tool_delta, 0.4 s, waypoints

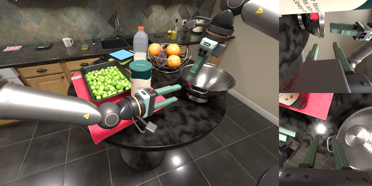R 200 233 374, -16 98 8, 71 6 70, 33. L 121 254 295, 87 9 48, 5 -100 8, 40. Camera 416, 0 65 76, 100 0 0

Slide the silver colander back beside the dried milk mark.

R452513509498500481500 L500500500
